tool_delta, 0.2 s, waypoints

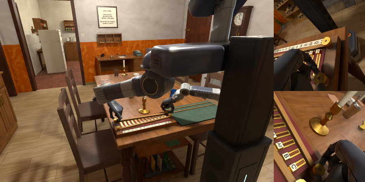R 215 567 1011, -1 100 0, -73 -1 69, 11, tips 16 28 107, 18 63 108, 6 45 63, -10 43 56, -22 42 51. L -150 567 907, 1 100 0, -80 1 60, 11, tips 18 -28 107, 18 -64 108, 6 -45 62, -10 -43 56, -22 -42 50. Base. Camera 1375, -1 36 93, 100 1 0

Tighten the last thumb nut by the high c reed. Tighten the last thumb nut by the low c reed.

R500500500500500500489t501504497i501491496m500499501r500499500l500500500 L500500500500500500489t500495497i501507497m500500500r500501500l501500500 B500500500
